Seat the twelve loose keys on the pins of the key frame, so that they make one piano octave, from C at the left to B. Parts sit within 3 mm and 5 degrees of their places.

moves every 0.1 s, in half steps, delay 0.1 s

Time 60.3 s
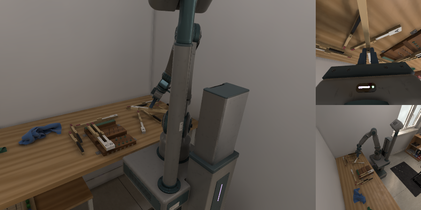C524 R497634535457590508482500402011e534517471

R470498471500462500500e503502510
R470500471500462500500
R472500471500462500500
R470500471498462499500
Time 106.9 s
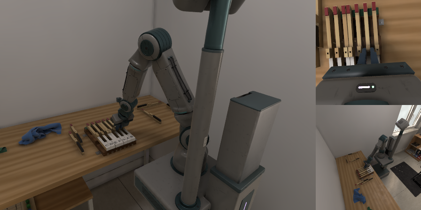C524 R454649492469587539579500562012e500524432

hold
hold
R500496500
R500478500
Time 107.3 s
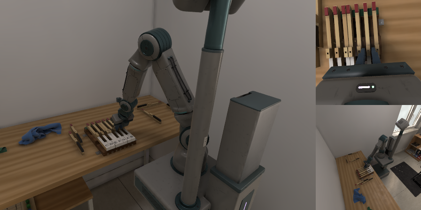C524 R454649492469587539579500562019e500524432

R496456499
R480440491
R458440481
R432456470e500496468
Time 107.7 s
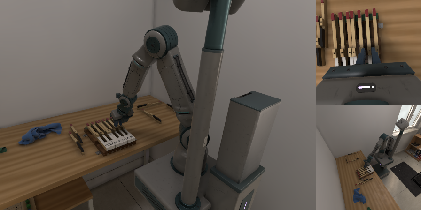C524 R452642491469587539579500562019e506521429

R416474463502500501500e477508469
R406486459e460518467
R405494457502498501500
R405498457
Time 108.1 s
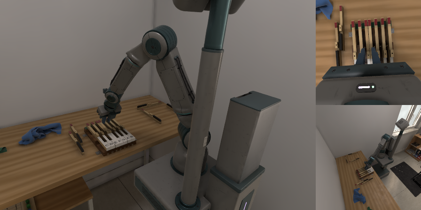C524 R436635484469586540579500562019e503522422

R405504457501500503500
R403510456501500503500
R405516457
R417526463501498503500
